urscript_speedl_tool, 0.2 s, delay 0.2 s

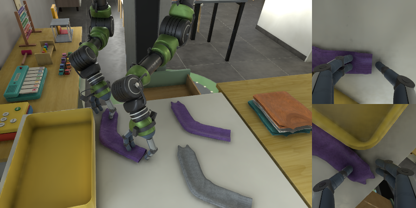R -187 617 673, 3 100 -2, -80 3 60, 52, tips 0 -35 146, 12 34 147, -12 34 147. L -33 617 482, -10 99 -7, 83 4 -56, 53, tips 0 36 146, 12 -34 146, -12 -34 147. Base. Camera 1416, 3 64 77, 100 -4 0

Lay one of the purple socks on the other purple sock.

speedl(in_tool([-0.001, -0.008, 0.004, -0.08, 0.02, -0.01]), a=5) # right
rq_move(180) # right
set_thumb([0.000, 0.009, -0.003]) # right
set_index([0.000, -0.010, 0.000]) # right
set_middle([0.000, -0.010, 0.000]) # right
speedl(in_tool([-0.002, -0.008, 0.006, 0.02, 0.01, -0.01]), a=5) # left
rq_move(229) # left
set_thumb([0.000, -0.078, -0.028]) # left
set_index([0.000, 0.062, -0.016]) # left
set_middle([0.000, 0.063, -0.016]) # left
set_base([0.000, 0.000, 0.00])
